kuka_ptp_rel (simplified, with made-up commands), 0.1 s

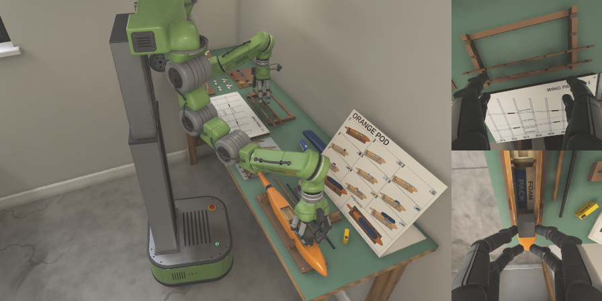R joints 53 11 54 52 127 133 64, 392 -637 104, 6 -20 -98, 98 22 1, 24, tips 18 -20 147, 18 20 147, -18 12 144, -18 -13 145. L joints -1 -40 92 64 70 -160 162, 418 189 103, 0 0 -100, 0 -100 0, 126, tips 18 74 147, 18 -74 147, -18 -74 147, -18 74 147. Torso joints 726. Base. Camera 68 -1234 998, 9 75 -65, 99 -14 -2

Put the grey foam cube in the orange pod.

R: PTP_REL {A1 -0.02, A2 -0.05, A3 -0.32, A4 0.16, A5 0.24, A6 -0.36, A7 0.28}
R: GRIP(9.9)
R: SET_index({index_x 0.0, index_y 0.9, index_z 1.0})
